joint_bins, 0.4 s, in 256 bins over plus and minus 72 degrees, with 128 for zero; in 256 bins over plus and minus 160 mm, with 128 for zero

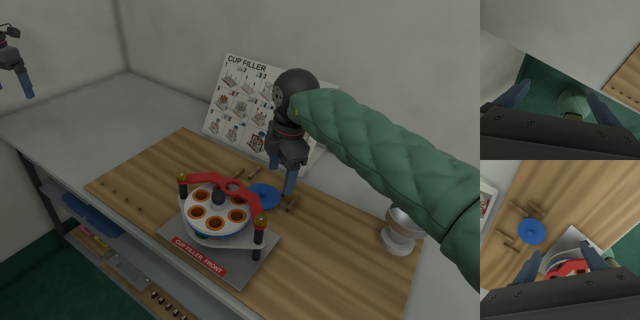R joints 122 63 -115 112 -76 88 99, 697 -382 187, 0 1 -100, -81 -59 0, 74. L joints 114 64 -101 107 103 -97 43, 714 404 238, 0 0 -100, 0 -100 0, 110. Torso joints 526. Base. Camera 167 -450 647, 75 24 -62, 33 -94 4

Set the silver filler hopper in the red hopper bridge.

126 137 128 115 123 132 63 209 128 128 128 128 128 128 128 255 128 128 128 128
